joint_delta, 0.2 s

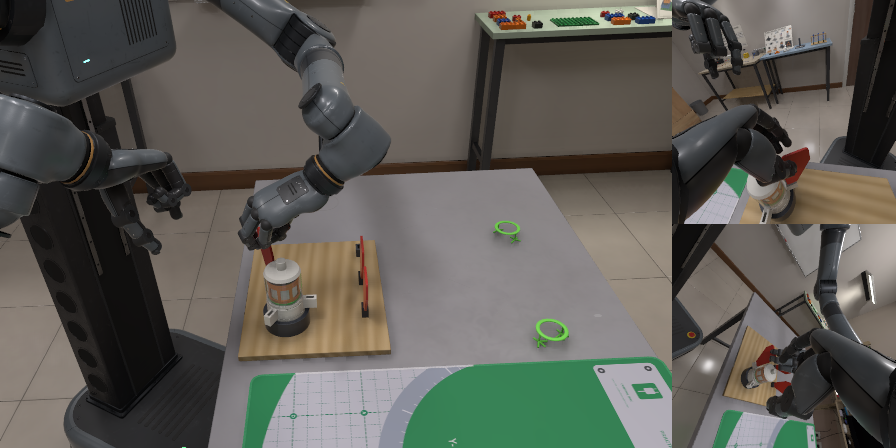R joints -19 94 -3 119 -45 50 71, 394 -235 1022, 31 16 -94, -19 98 11, 35, tips 16 11 123, 27 81 125, 6 43 75, -13 40 67. L joints 54 18 -55 78 101 -91 -53, 425 -65 912, -38 14 -91, 51 86 -8, 21, tips 17 -28 124, 25 -66 125, 6 -66 124, -13 -40 66. Torso joints 721. Camera 888 -680 1426, -40 73 -55, 89 46 -4

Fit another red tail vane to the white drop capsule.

R502500498500500500500499t500500500i500500500m500500500r500500500 L509528510525509496459501t500500500i500500500m500500500r500500500
